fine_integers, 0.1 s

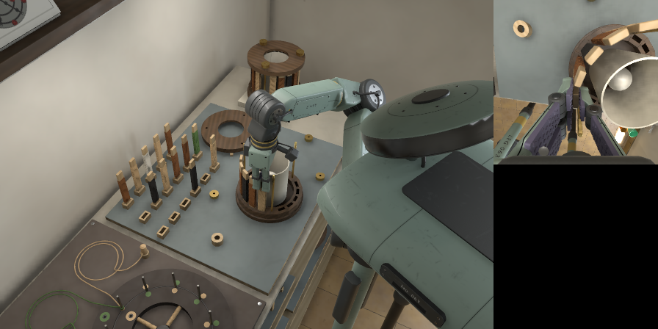R 470 94 1026, 0 0 -100, 58 -82 0, 7. Base. Camera -141 603 1916, 56 -42 -72, -60 -80 0
47032,9390,102635,-29941,-9483,-44,685,0,0,0

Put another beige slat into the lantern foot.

47032,9390,102535,-29941,-9483,-44,2404,-14,-21,1
